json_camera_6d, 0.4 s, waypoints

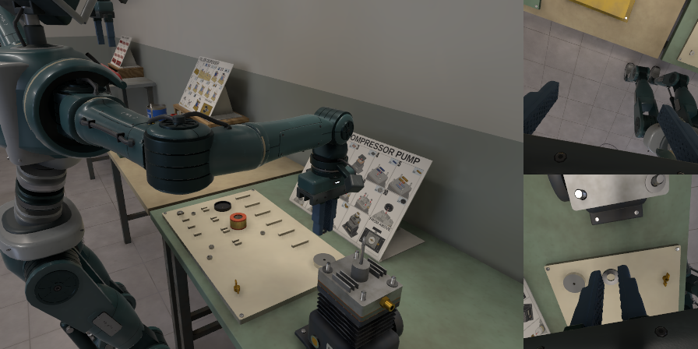R 123 104 749, -1 91 41, -82 23 -53, 17. L -516 -440 1236, 0 92 40, 60 32 -73, 110. Base. Camera 605, 0 -92 -40
{"right": {"position": [0.123, 0.104, 0.749], "rotation": [0.575, 0.337, -0.746, -0.818, 0.227, -0.528], "gripper": 0.017}, "left": {"position": [-0.516, -0.440, 1.236], "rotation": [0.797, -0.243, 0.553, 0.604, 0.320, -0.730], "gripper": 0.110}, "base": [0.000, 0.000, 0.000]}

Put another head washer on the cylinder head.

{"right": {"position": [0.177, 0.115, 0.687], "rotation": [0.526, 0.343, -0.778, -0.850, 0.208, -0.483], "gripper": 0.015}, "left": {"position": [-0.516, -0.441, 1.236], "rotation": [0.797, -0.243, 0.553, 0.604, 0.321, -0.730], "gripper": 0.110}, "base": [0.000, 0.000, 0.001]}
